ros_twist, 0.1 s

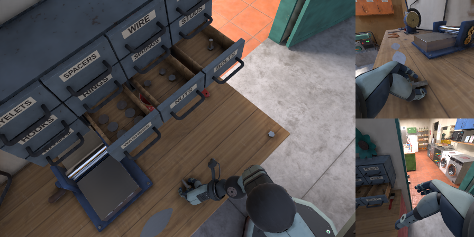R 477 -320 533, 29 70 -65, 88 -47 -11, 81, tips 13 -10 103, 18 89 104, 3 90 105, -11 90 102. L 535 267 12, 69 1 -72, 2 -100 0, 20, tips 13 -17 104, 13 -62 105, 6 -37 62, -8 -34 55. Camera 390 329 891, 37 -22 -90, -67 -74 -9

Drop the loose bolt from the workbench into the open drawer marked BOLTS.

right_twist: {linear: {x: 0.000, y: 0.000, z: 0.000}, angular: {x: 0.00, y: 0.00, z: 0.00}}
right_gripper: {position: 0.081}
right_thumb: {thumb_x: 0.000, thumb_y: 0.000, thumb_z: 0.000}
right_index: {index_x: 0.000, index_y: 0.000, index_z: 0.000}
right_middle: {middle_x: 0.000, middle_y: 0.000, middle_z: 0.000}
right_ring: {ring_x: 0.000, ring_y: 0.000, ring_z: 0.000}
left_twist: {linear: {x: 0.000, y: 0.000, z: 0.000}, angular: {x: 0.00, y: 0.00, z: 0.00}}
left_gripper: {position: 0.018}
left_thumb: {thumb_x: 0.003, thumb_y: -0.010, thumb_z: 0.000}
left_index: {index_x: 0.000, index_y: 0.019, index_z: 0.000}
left_middle: {middle_x: 0.000, middle_y: 0.000, middle_z: 0.000}
left_ring: {ring_x: 0.000, ring_y: 0.000, ring_z: 0.000}
